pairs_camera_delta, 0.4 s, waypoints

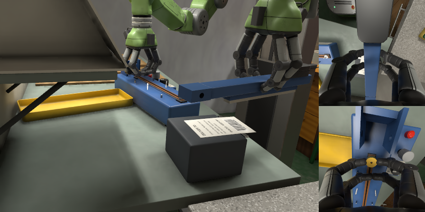R -55 -92 874, -3 94 33, 76 -20 62, 16, tips 18 -16 130, 18 16 129, -18 7 126, -18 -6 126. L 196 -47 535, -5 94 35, 52 32 -79, 29, tips 18 22 146, 18 -23 146, -18 -23 146, -18 22 146. Base. Camera 292, 5 -94 -35

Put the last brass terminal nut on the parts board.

R: position x=+5 y=-8 z=+3 rotation rx=+1.1 ry=-22.7 rz=-8.4 grip=-15 thumb thumb_x=+0 thumb_y=+7 thumb_z=-3 index index_x=+0 index_y=-11 index_z=-4 middle middle_x=+0 middle_y=-3 middle_z=-1 ring ring_x=+0 ring_y=+3 ring_z=-1 | L: position x=+0 y=-1 z=+0 rotation rx=-0.1 ry=+0.0 rz=+0.0 grip=-15 thumb thumb_x=+0 thumb_y=-33 thumb_z=-17 index index_x=+1 index_y=+45 index_z=-27 middle middle_x=+1 middle_y=+46 middle_z=-28 ring ring_x=+1 ring_y=-46 ring_z=-29 | base forward=+0 left=+0 turn_left=+0.0
